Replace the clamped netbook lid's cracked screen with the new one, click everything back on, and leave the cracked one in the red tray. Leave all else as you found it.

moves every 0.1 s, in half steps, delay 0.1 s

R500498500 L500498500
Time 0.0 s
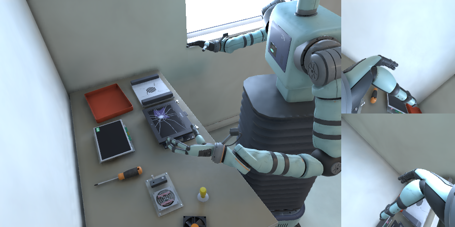C539 R516636552438490422423493563081t513490603i518589604m503590605e632633584 L494635391441486579580504560081t513510603i518411604m503411605e609662378

B497497501
B490489504
R505496502 B481478508
L510490509 B472469512
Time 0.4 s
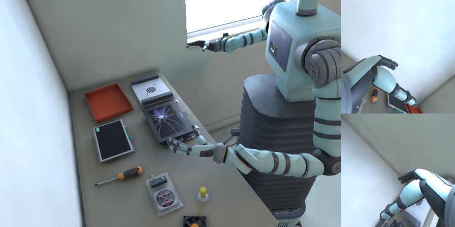C539 R518636553439490422422493562081t513490603i518589604m503590605e634632589 L498637393440486579579503561081t513510603i518411604m503411605e614662383

B465462515
B462458516
B461456516
B463458516
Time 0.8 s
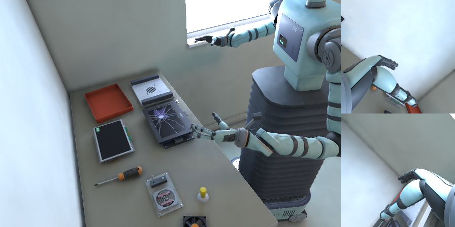C539 R532636570443489419419493558081t513490603i518589604m503590605e644632609 L519635408436486576576505565081t513510603i518411604m503411605e633662402

B468464514
B475472511
B483481507
B492492503
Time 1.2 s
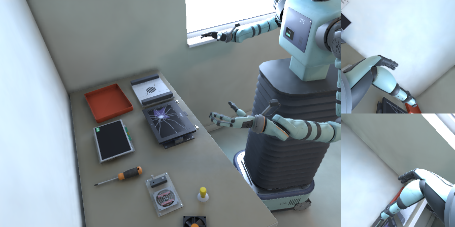C539 R539636581445489417417493556081t513490603i518589604m503590605e649633621 L532635419434486574574505567081t513510603i518411604m503411605e645662414

hold
hold
hold
hold
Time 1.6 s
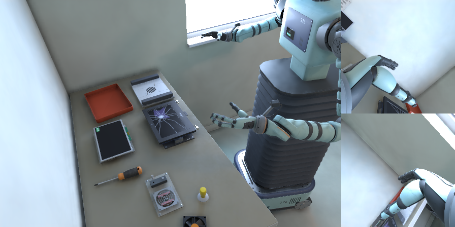C539 R538636579445490417417493555081t513490603i518589604m503590605e651633623 L531636417433486573574504568081t513510603i518411604m503411605e647662416

hold
hold
hold
hold
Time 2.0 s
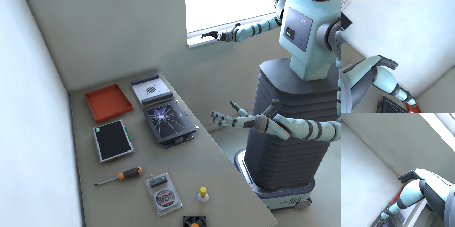C539 R539636581445489417417493555081t513490603i518589604m503590605e650632623 L532635419434486573574504568081t513510603i518411604m503411605e647662416

hold
Li499500500m500504500
Li498500500m500524497
Li496500500m501545480
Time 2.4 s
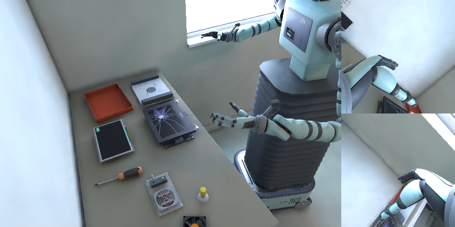C539 R539636580445490417417493555081t513490603i518589604m503590605e650632623 L532635418434486573574504568081t513510603i517411604m503417605e647662416

Li496500500m501546466
Lm501529462
Lm500509476
Lm501502489
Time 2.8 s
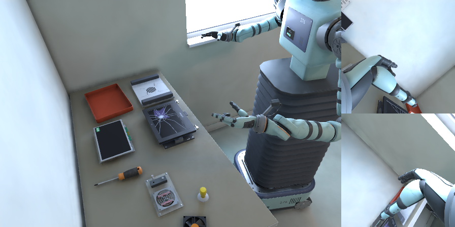C539 R539636580445490417417493555081t513490603i518589604m503590605e650632623 L532635418434486573574504568060t513510603i513412604m505463567e647662416

Lm501501496
hold
Ri499500500m500496500
Ri498500500m500476497 Lm500500499
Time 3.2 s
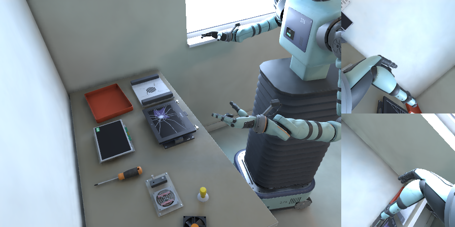C539 R539636580445490417417493555081t513490603i518589604m503590605e650632623 L532635418434486573574504568060t513511603i513412604m506463563e647662416

Ri496500500m501455480
Ri496500500m501454466
Rm501471462
hold
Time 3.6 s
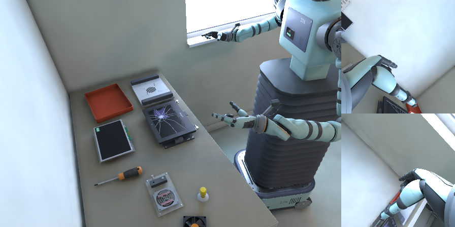C539 R539636580445490417417493555062t513490603i514588604m504539575e650632623 L532635418434486573574504568060t513511603i513412604m505463562e647662416

hold
Rm501499496
Rm500500498
R496500500502500499500m500500499
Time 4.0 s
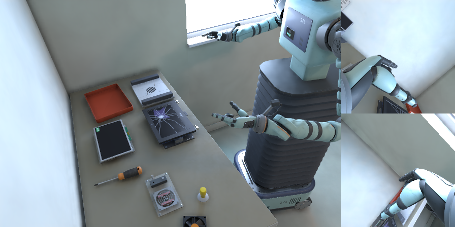C539 R539636580445490417417493555060t513490603i513588604m505536563e650632623 L532635418434486573574504568060t513511603i513412604m505463562e647662416

R484508502506502500500
R466520507512504497500
R445532509519506495500
R426542508527508492500
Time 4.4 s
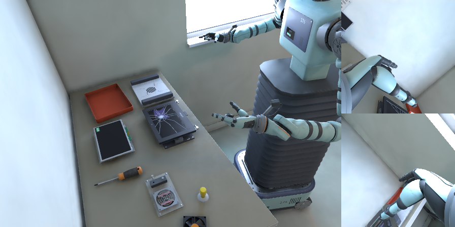C539 R533640581444496417418490556060t513489603i513588604m505537563e647635623 L532635418434486573574504568060t513511603i513412604m505463562e647662416

R410550505531508490500
R395554500536506488500
R382554488539502485500e390548461
R374550474541498479500
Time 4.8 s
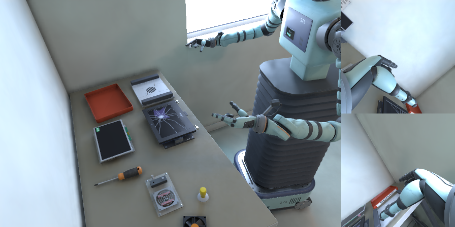C539 R508654582441523423419482556060t513489603i513588604m505537563e624646617 L532635418433486573574504568060t513511603i513412604m505463562e647662416

R373542455543492479500e365532441
R375530437545484478500e356516434
R382516417545476478500e353498427
R396504399545468478500e355478420
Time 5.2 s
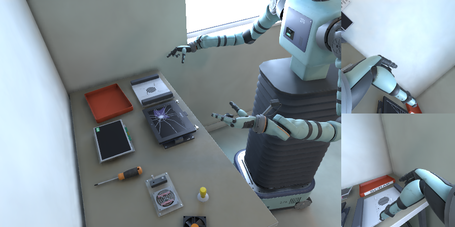C539 R481663569456556429410479539060t513489603i513588604m505537563e593649604 L532636418433486573574504568060t513511603i513412604m505463562e647662416

R417494376542460477500e363462414
R442482362539454478500e374448410
R462470360536450482500e390438410
R480460372535450484500e407430416
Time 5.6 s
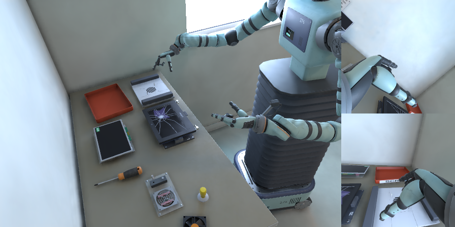C539 R468662544485577438401486506060t513489603i513588604m505537563e572642590 L532636418433486573574504568060t513511603i513412604m505463562e647662416

R494456391532454489500e425428424
R504454411529458493500e444432434
R508458432524466495500
R510466453518474497500
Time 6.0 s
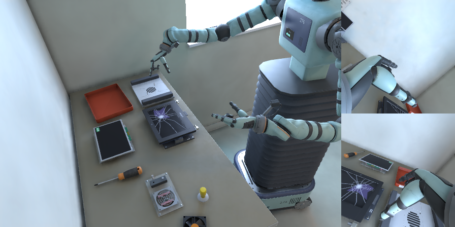C539 R467654522510590458404497471060t513489603i513588604m505537563e555627574 L532636418433486573574504568060t513511603i513412604m505463562e647662416

R506476472511484500500
R506488487504492500500
R504494499
hold
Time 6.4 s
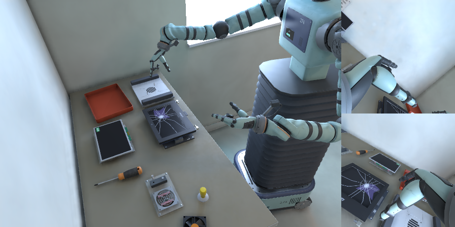C539 R468650517515593466408500460060t513489603i513588604m505537563e551621568 L532636418434486573574504568060t513511603i513412604m505463562e647662416

hold
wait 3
R505494502
hold
R503496503
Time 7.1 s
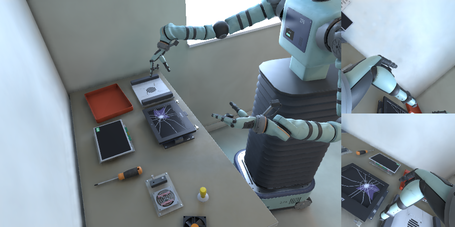C539 R469650517515593466408500460060t513489603i513588604m505537563e551621568 L532636418434486573574504568060t513511603i513412604m505463562e647662416

hold
hold
hold
R503504501 L503504501e501500491
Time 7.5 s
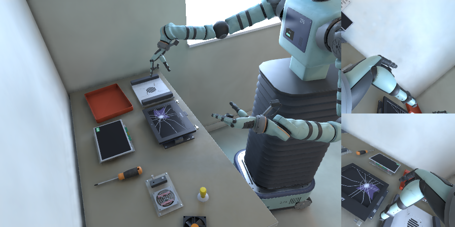C539 R469650517515593465408500461060t513489603i513588604m505537563e551621568 L532636418434486573574504568060t513511603i513412604m505463562e647662416

R503516501e497520497 L503516501e505506479
R503530501e495538498 L501528502e504518471
R503542501501500497500e494550500 L500540500e504526473
R501550502e494554502 L500550500e503532481
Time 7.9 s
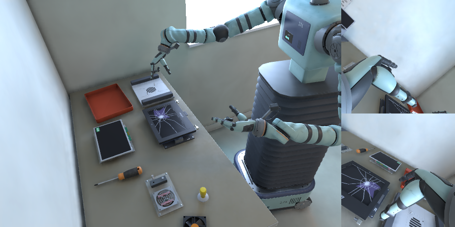C539 R469657517516593466408501461060t513489603i513588604m505537563e551629568 L532643418433486573574504568060t513511603i513412604m505463562e649665411

R501548502e495554504 L500548500499500498500e502534488
R503536501e494552507 L503538501e501534487
R503534501e492552507 L503536503e499534487
R503538501e492552507 L503538501e498536490
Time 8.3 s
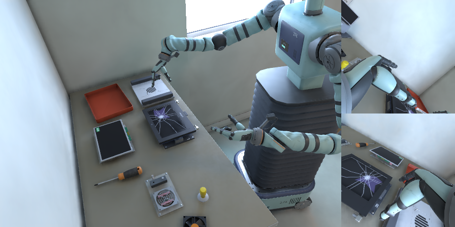C539 R469668517516593466408501461060t513489603i513588604m505537563e549641570 L531653418433487573574503568060t513511603i513412604m505463562e650673408

R503538501e492552507 L503536501e499536492
R501536502e490550508 L503534501e499536492
R501532502e491550510 L501534502e498536490
R503532501e489550511 L501534502e498536490
